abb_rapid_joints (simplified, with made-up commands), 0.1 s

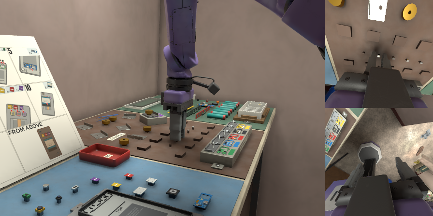R joints 151 68 69 122 1 -139 109, 338 -257 308, 0 0 -100, 0 -100 0, 94. L joints 126 16 29 92 -29 -59 88, 539 160 20, 0 0 -100, 56 -83 0, 19. Torso joints 687. Base. Camera -70 591 252, 83 -52 -21, -52 -85 3
T_ROB_R: MoveAbsJ [150.8,67.6,69.1,121.8,1.4,-139.0,109.5], v10, fine, tool0;
T_ROB_R: g_MoveTo 94.0;
T_ROB_L: MoveAbsJ [126.3,16.2,29.4,91.6,-28.6,-58.7,88.0], v10, fine, tool0;
T_ROB_L: g_MoveTo 18.7;
Set_torso [686.9];
Set_base [0.0,0.0,0.0];

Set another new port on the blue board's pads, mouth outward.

T_ROB_L: g_MoveTo 6.7;
